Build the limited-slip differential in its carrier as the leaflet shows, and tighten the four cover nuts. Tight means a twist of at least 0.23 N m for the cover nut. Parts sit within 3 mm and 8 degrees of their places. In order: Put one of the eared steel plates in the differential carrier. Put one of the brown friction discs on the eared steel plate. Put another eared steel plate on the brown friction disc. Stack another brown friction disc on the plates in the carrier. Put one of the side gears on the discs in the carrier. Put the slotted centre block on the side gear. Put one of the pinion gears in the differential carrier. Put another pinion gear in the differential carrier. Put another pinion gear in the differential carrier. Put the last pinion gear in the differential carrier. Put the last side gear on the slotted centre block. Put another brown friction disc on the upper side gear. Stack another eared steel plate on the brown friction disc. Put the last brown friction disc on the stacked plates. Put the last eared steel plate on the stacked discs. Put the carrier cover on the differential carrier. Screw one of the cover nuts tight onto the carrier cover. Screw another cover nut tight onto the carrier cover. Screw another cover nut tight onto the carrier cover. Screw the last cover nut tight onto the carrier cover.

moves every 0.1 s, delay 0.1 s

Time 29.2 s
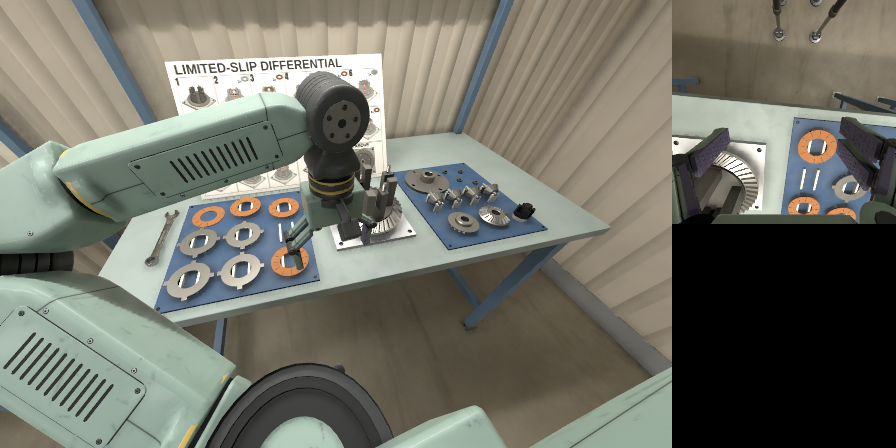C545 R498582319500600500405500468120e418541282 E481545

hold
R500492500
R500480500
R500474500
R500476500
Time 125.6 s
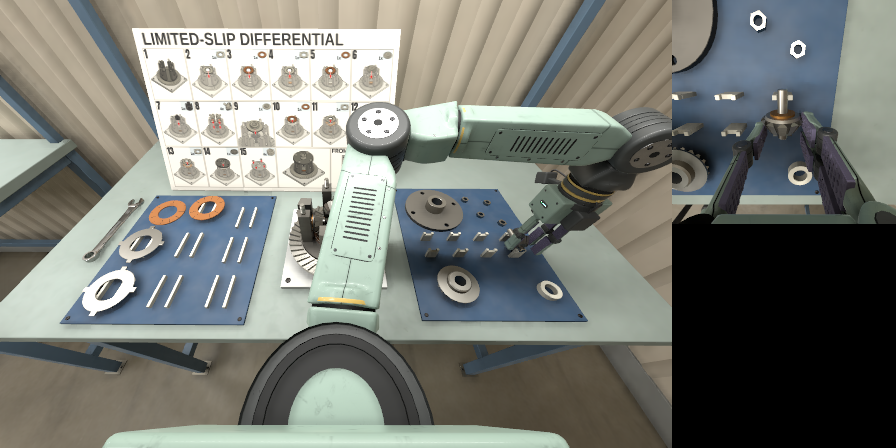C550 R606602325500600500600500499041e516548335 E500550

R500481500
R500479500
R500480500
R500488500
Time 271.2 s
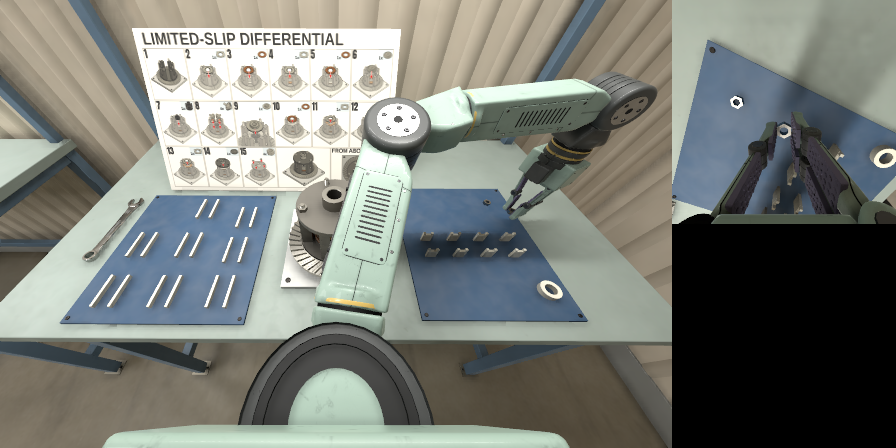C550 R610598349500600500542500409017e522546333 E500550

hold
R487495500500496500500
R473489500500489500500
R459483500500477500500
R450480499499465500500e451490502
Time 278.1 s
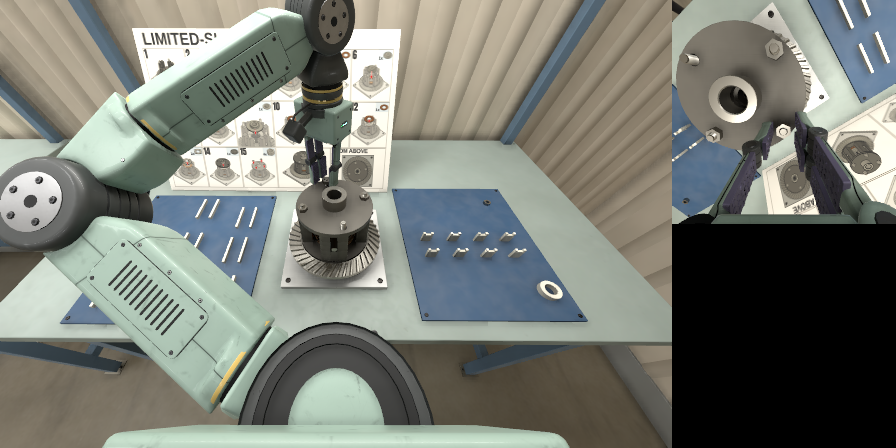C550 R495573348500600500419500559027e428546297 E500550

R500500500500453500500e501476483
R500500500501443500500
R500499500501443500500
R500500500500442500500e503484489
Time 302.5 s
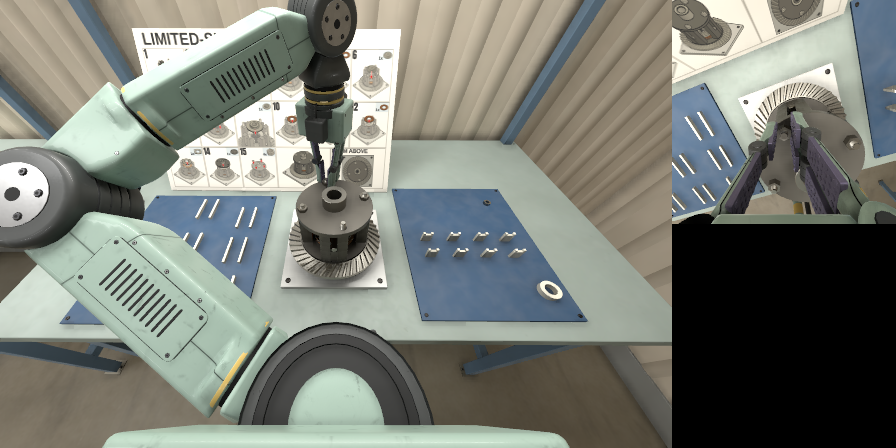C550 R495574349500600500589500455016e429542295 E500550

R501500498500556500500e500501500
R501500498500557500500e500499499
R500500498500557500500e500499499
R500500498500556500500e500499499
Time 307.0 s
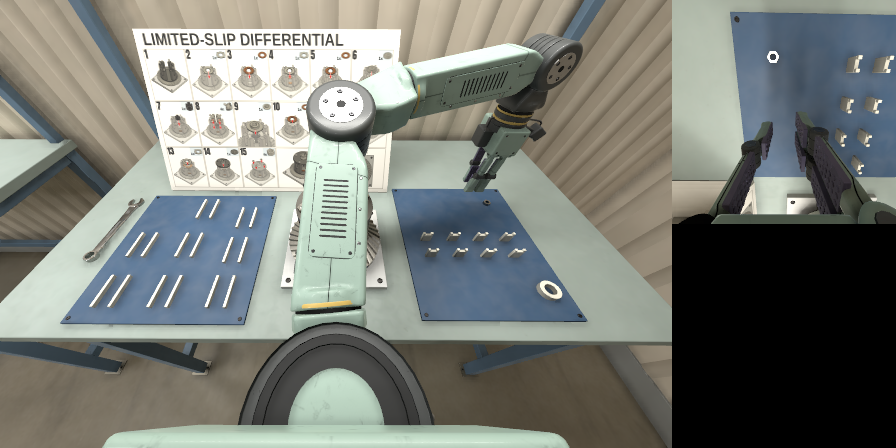C550 R589591364499600499508499400028e502541334 E500550

R546522509502466500500
R535517507501477500500
R526513505501487499500
R514508503501494499500
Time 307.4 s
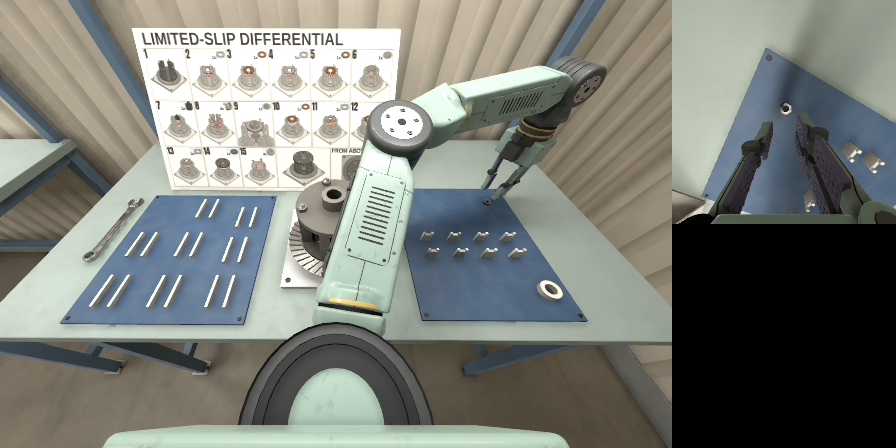C550 R606599367499600499548500412028e522547334 E500550

hold
hold
hold
R500507501
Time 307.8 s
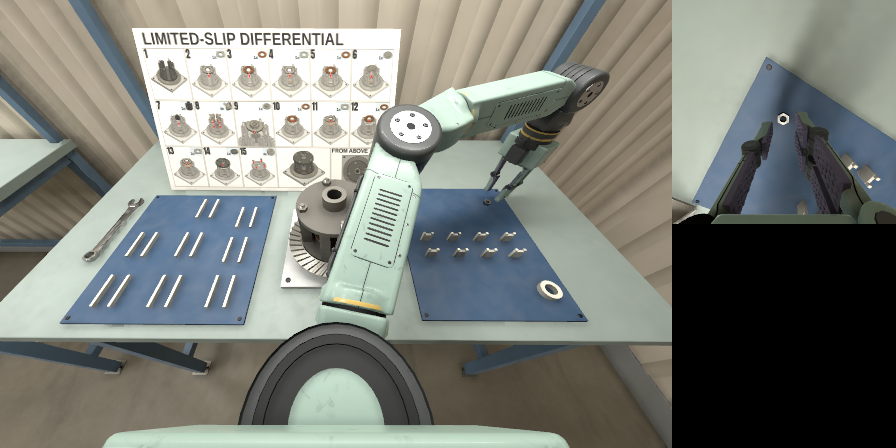C550 R609600368500600500551500414028e526548333 E500550

R500513501
R499517501500499500500
R499518501
R500515501
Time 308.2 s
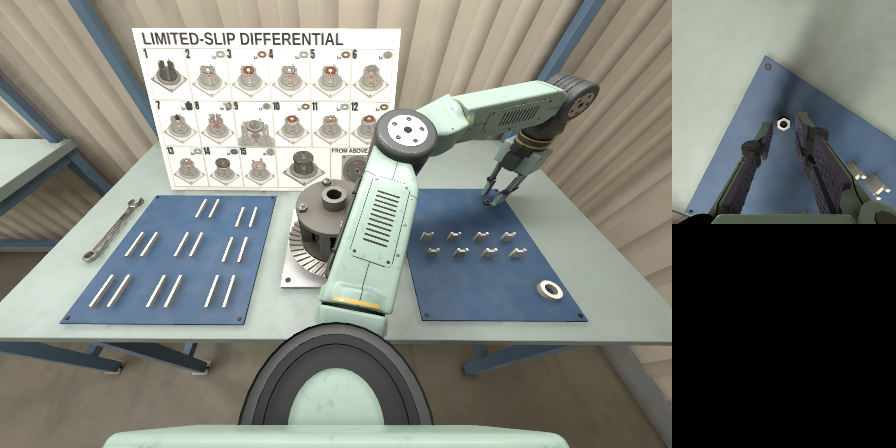C550 R609605368500600500552500414028e525550334 E500550

R500511500
R500506500
R500503500
hold
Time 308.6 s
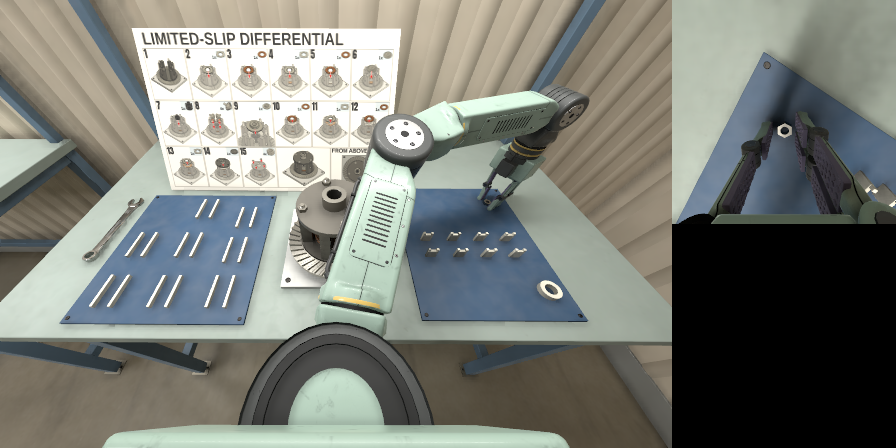C550 R609609368500600500552500414028e525552335 E500550

R500500499500500500482
hold
R500500500
hold
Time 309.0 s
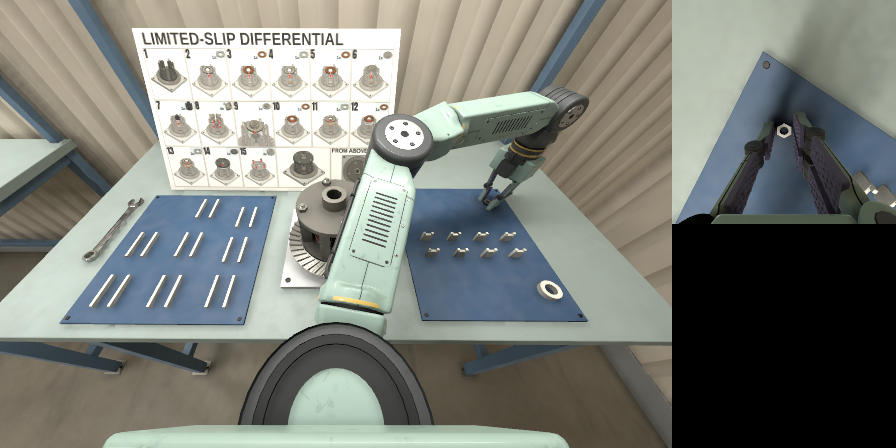C550 R609609368500600500552500414019e525552335 E500550

hold
hold
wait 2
R500500500
R500497500
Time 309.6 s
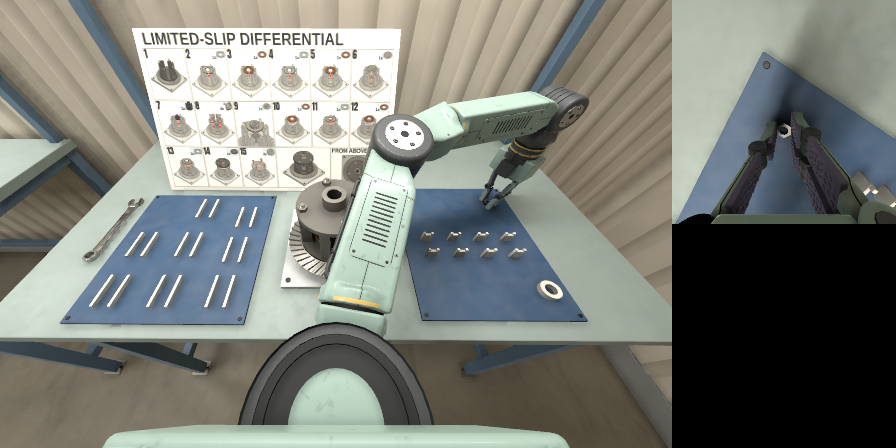C550 R609609368500600500552500414017e525552335 E500550

R500493500
R500486500
R500482500
R500488500
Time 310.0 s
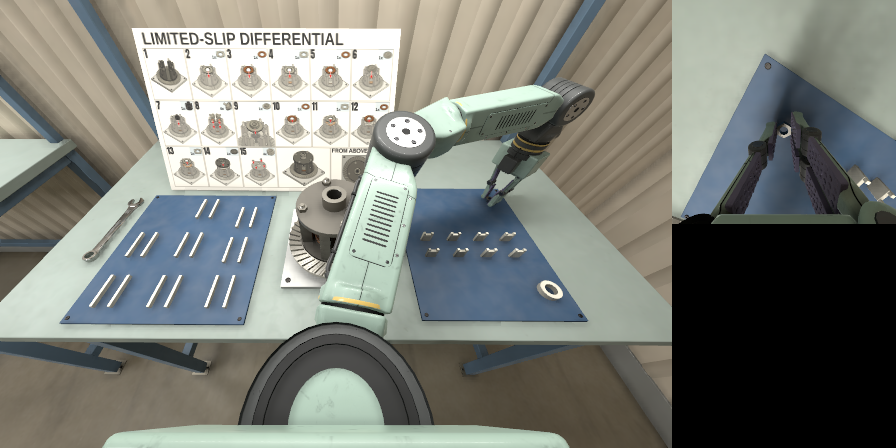C550 R609605368500600500552500414017e525551334 E500550

hold
hold
R500500500
hold
R494497497500498500500
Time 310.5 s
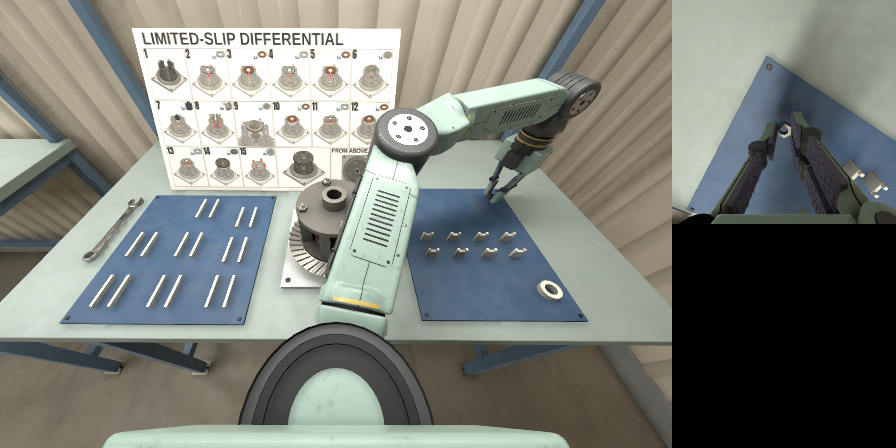C550 R609603368500600500552500414017e525550334 E500550

R483492492500494500500
R470485486500486500500
R459479480499475500500e453482502
R452476477499467500500e447485501
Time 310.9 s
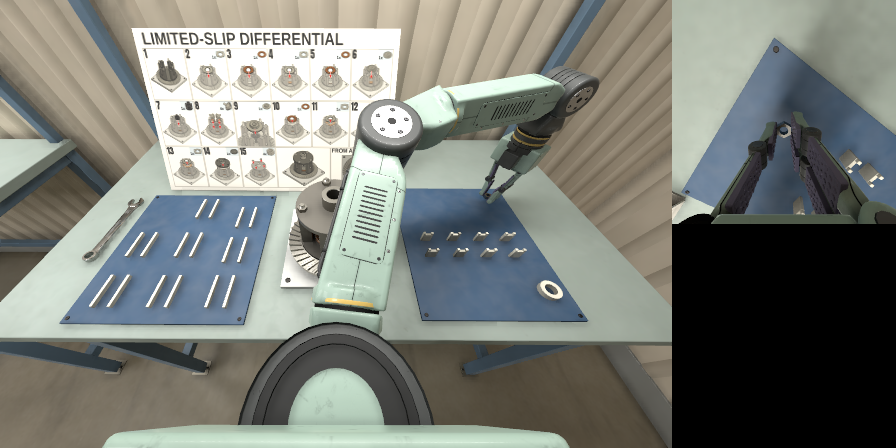C550 R602600365500600501560501420017e517546335 E500550

R448474475499463500500e445488498
R445473474499461501500e444489494
R445473474498461501500e447492491
R445473474498461501500e448493488
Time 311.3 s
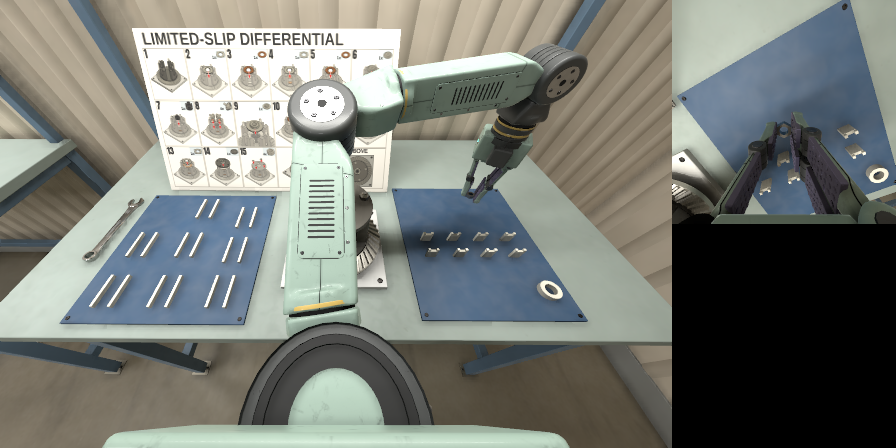C550 R583591356501600501589500454017e493540334 E500550

R445473474499461501500e449489482
R446473473499461501500e451493481
R445472473499460500500e451491475
R446473474498461500500e452485467
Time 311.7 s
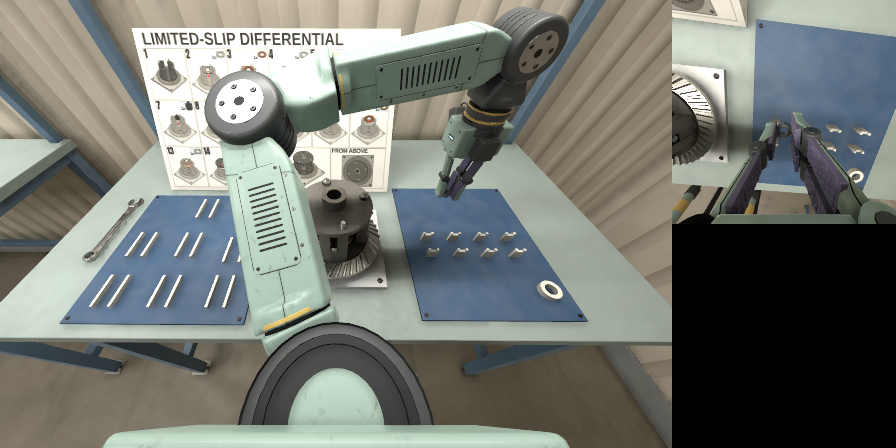C550 R560580345500600501600500509017e470536327 E500550

R445473473498461501500e454487464
R445477473499462501500e456497466
R443482473499461501500e454498459
R443488473498462501500e455495450
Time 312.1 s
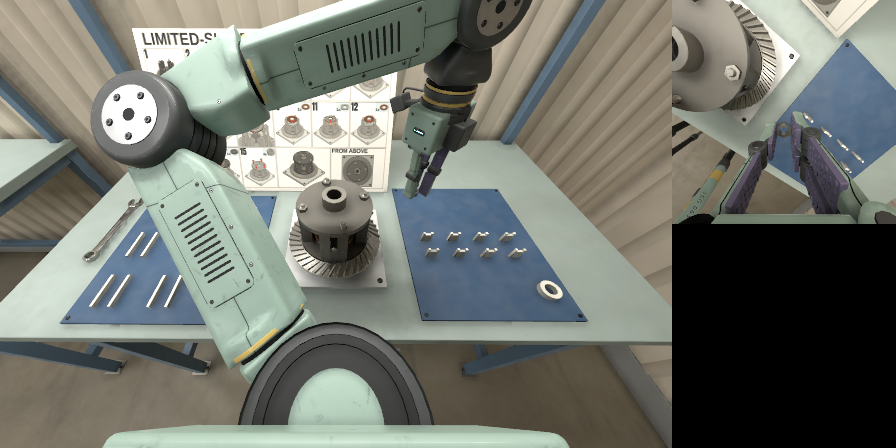C550 R534567332501600501574499567017e449533312 E500550

R443493472498462501500e456497443
R448499475499468500500e462498440
R458505480499479500500e471502449
R472509486499489501500e481506468
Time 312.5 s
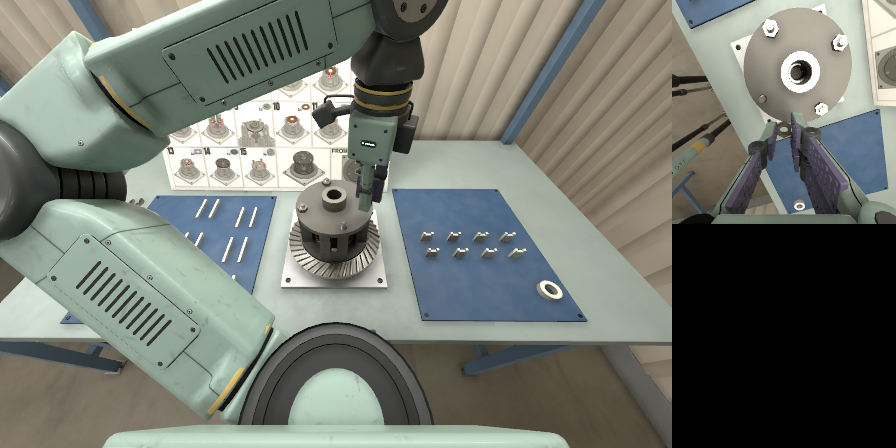C550 R511564321501600501531499595017e431532289 E500550

R487511494
R496509499
R499505500
hold
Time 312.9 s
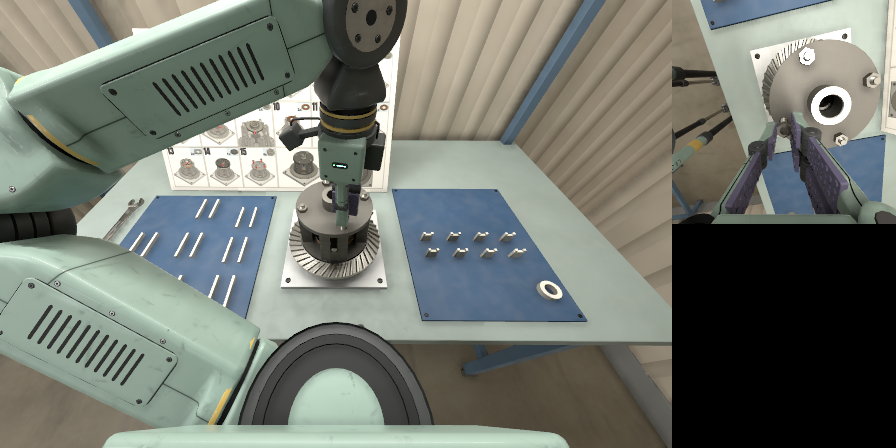C550 R503569317500600500521500598017e425534280 E500550

hold
hold
R500503500500494500500
R500506500500489500500
